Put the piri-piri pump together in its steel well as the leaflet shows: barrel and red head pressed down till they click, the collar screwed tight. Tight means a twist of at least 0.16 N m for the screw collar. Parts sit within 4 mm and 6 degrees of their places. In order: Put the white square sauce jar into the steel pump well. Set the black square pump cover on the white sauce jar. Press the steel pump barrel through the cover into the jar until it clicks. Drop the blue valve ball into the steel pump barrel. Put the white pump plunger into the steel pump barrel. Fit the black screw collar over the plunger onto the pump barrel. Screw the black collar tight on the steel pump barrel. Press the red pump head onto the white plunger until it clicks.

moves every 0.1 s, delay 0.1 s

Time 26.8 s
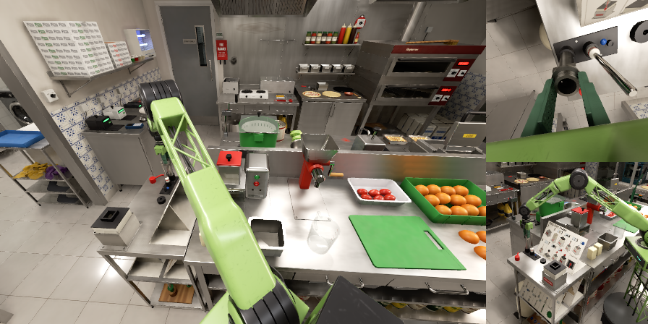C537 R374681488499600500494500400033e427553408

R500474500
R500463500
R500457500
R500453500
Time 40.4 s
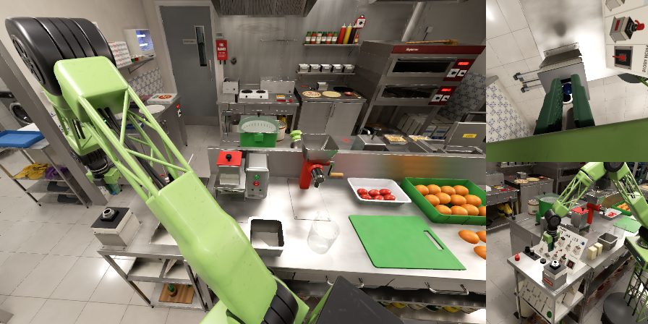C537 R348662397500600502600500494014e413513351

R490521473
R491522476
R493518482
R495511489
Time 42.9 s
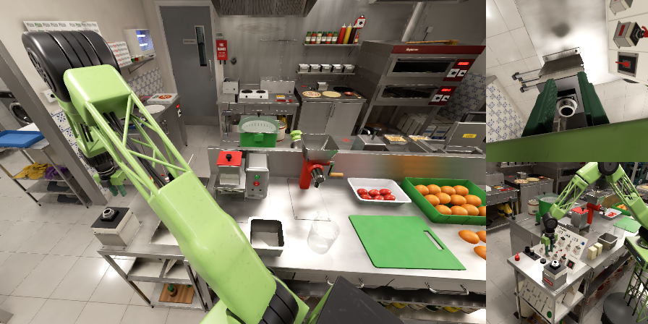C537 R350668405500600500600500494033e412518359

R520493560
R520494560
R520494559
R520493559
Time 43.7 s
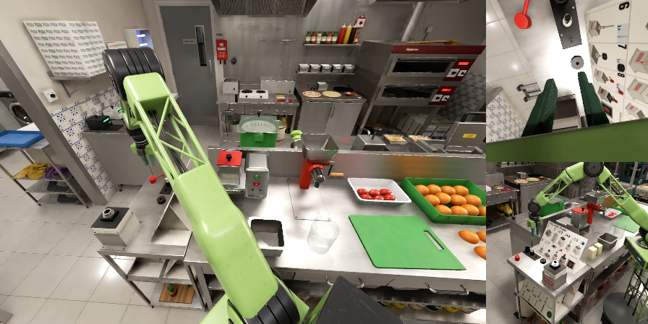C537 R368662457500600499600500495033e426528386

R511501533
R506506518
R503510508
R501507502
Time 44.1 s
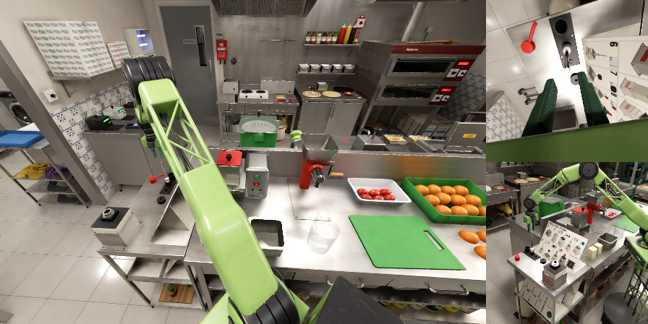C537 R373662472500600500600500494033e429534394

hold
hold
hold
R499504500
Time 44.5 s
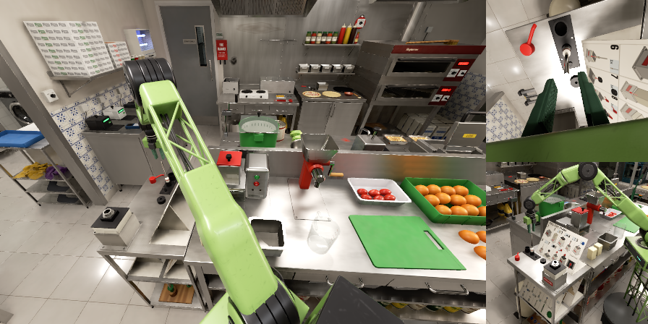C537 R373664472500600500600500494033e429535395

R499509500
R500516500
R500521500
R500524501
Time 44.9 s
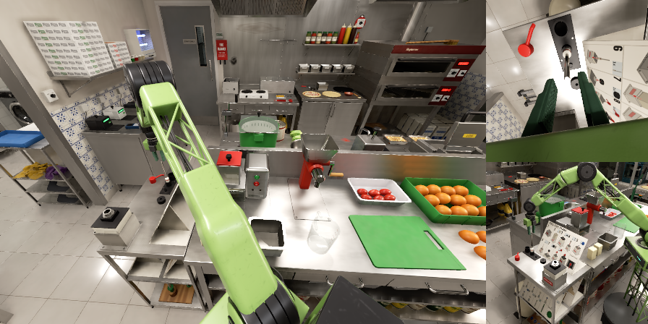C537 R373669472500600500600500494033e428537396

R499523501
R500517500500500501500
R500511499
R500505500
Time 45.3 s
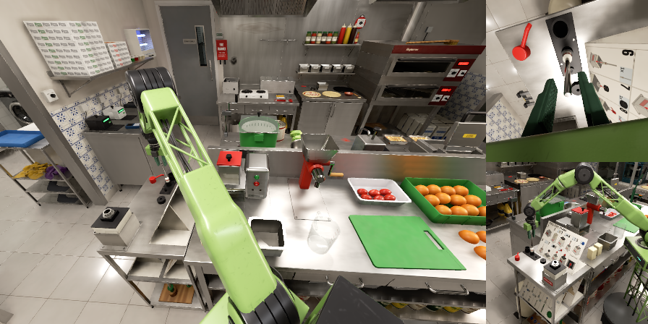C537 R373677472500600500600500494033e426542399

hold
R500500500
R500500500500500500468
R500500500
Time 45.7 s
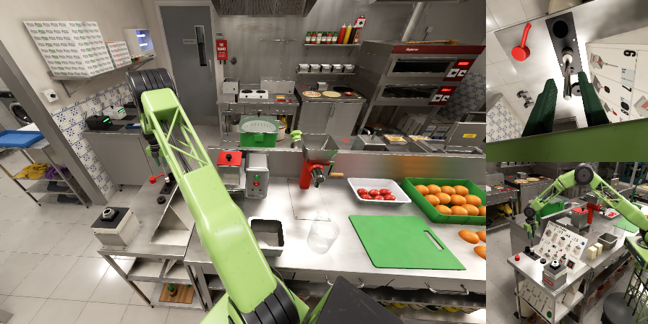C537 R373678472500600500600500494032e426542400

hold
hold
hold
hold
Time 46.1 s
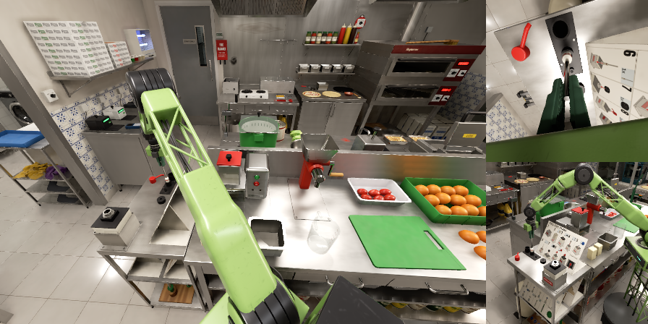C537 R373678472500600500600500494009e426542400

hold
hold
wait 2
R500494500
R500487500
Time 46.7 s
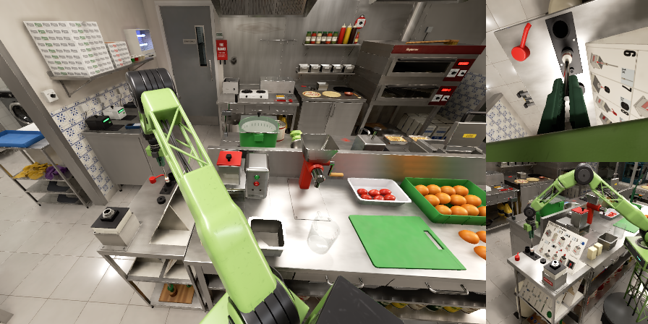C537 R373678472500600500600500494009e426542400

R500477499
R500469498
R497463492
R494460483
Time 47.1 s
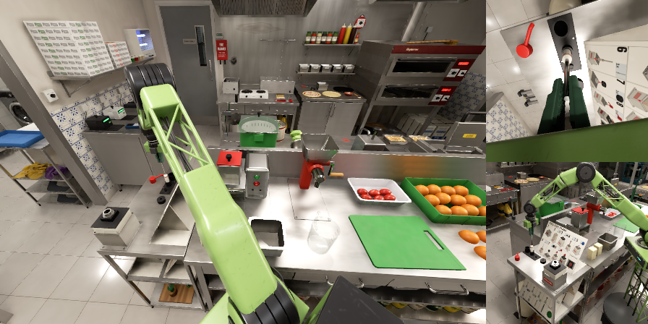C537 R373669472500600500600500494009e428538397

R491458472
R489456465
R486461456
R483470451
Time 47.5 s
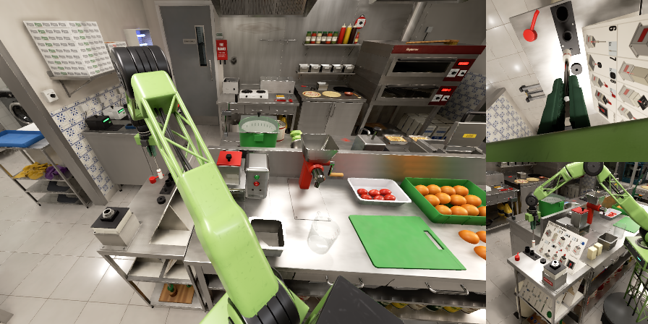C537 R369651461499600500600501494009e429525385

R482478446
R482483444
R481485443
R481486443
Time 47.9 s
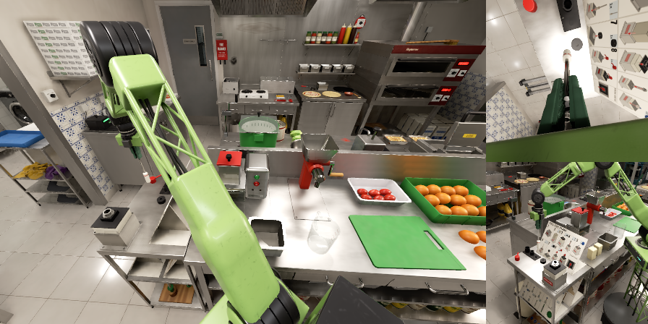C537 R362641439499600500600501494009e428513369

R481486443
R481485444
R481485444
R482485444
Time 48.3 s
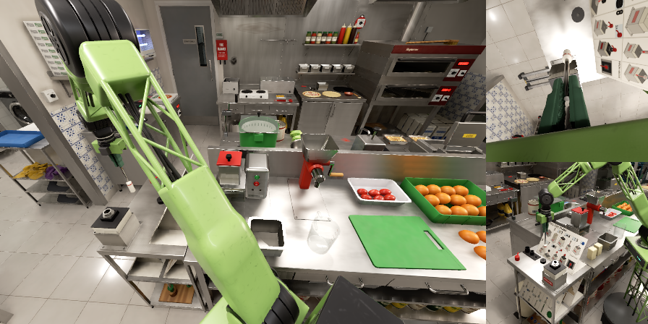C537 R353635414500600500600501494009e426505353

R482486446
R483488450
R486492461
R491496471
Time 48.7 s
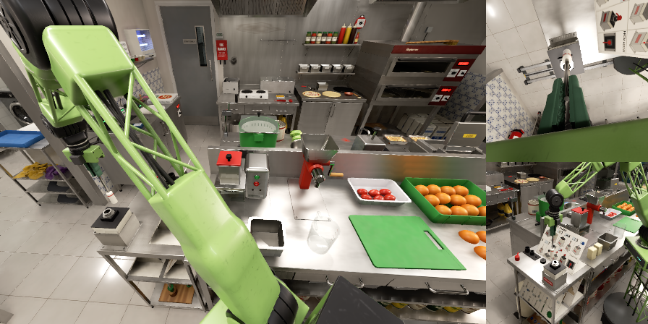C537 R346629391500600500600500494009e425499339

R495504483
R497508493
R499507498
hold
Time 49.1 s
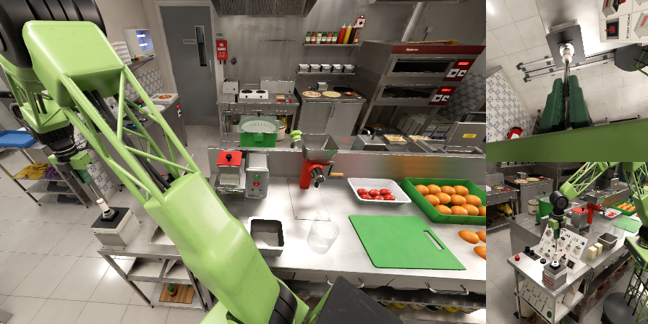C537 R343630382500600500600500494009e424498335

hold
hold
R500504501
R499508500
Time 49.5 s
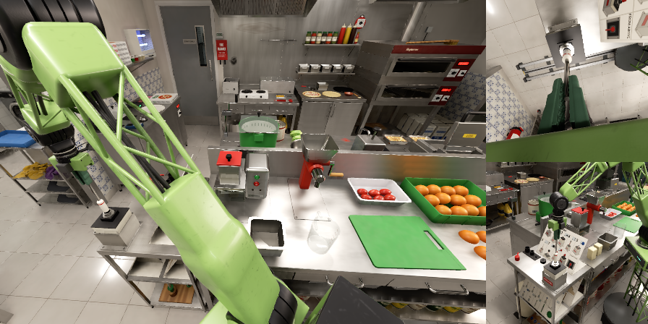C537 R343630382500600500600500494009e423498335

R499512500
R500512500
R501511500
R500509500
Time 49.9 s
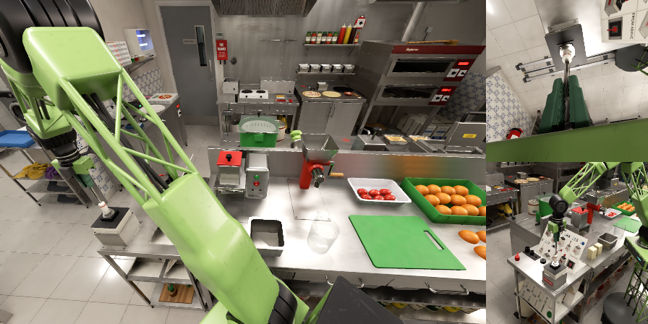C537 R343635382500600500600500494009e421500336

R499506500
R500502500
hold
hold
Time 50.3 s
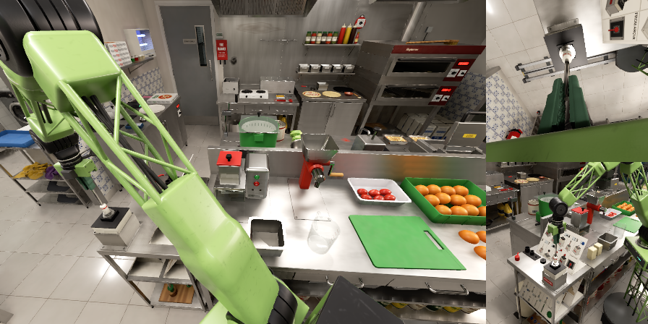C537 R343638382500600500600500494009e420501336

R500506500
R500513500
R499525501
R499534501
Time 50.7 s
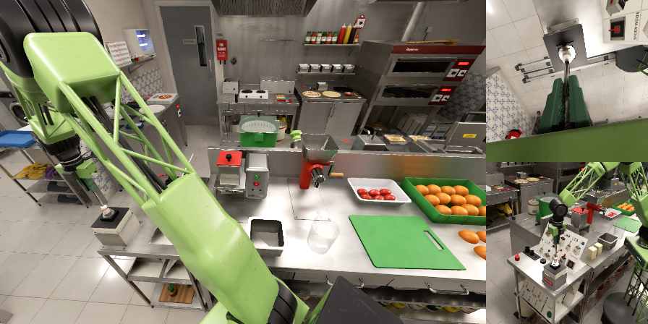C537 R343640382500600500600500494009e419502337

R500543500
R500547500
R500560500
R499547501
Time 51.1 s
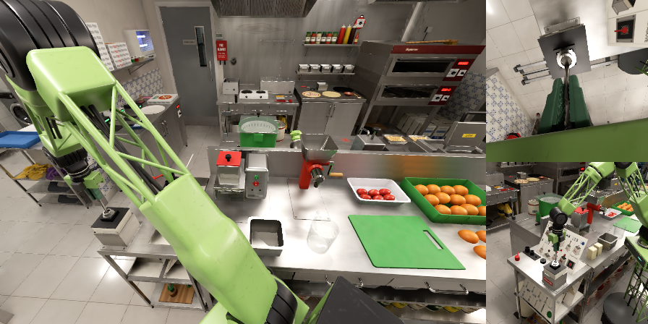C537 R342656382499600500600501494009e411510342

R501525499
R500516500500500500500
R500509500
hold
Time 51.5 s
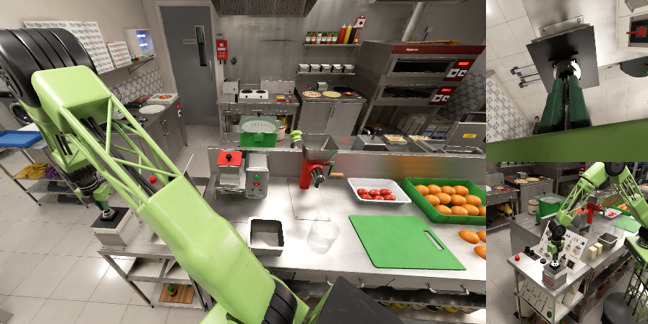C537 R343672382500600500600500494009e404517346

hold
R500500500
R500500500500500500513
R500500500
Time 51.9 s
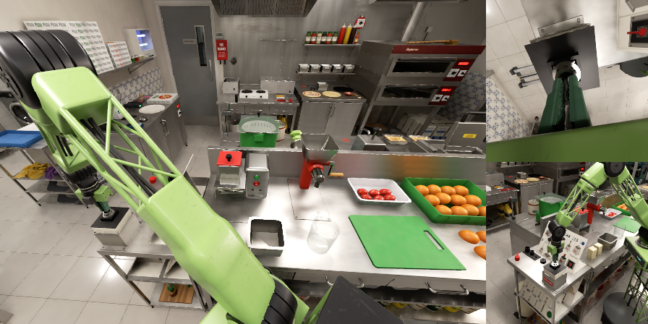C537 R343672382500600500600500494009e404518346

hold
hold
hold
hold
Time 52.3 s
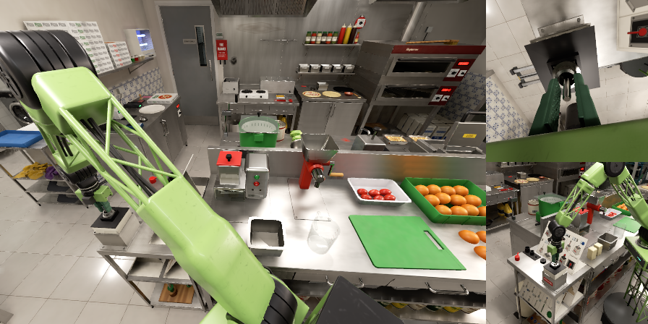C537 R343672382500600500600500494022e404518346

hold
hold
R500493500
R500487500
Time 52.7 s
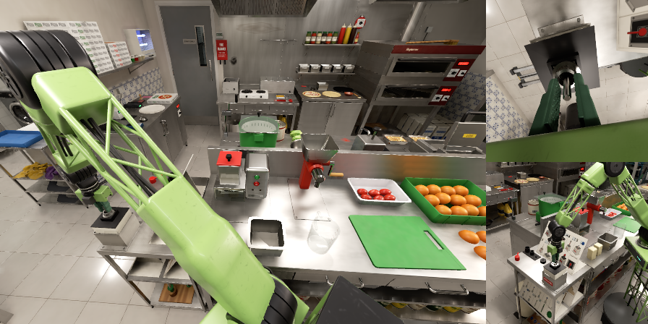C537 R343672382500600500600500494022e404518346

R502481504500496500500
R505481509500491500540
R510490518500484500540
R513502526500476500540
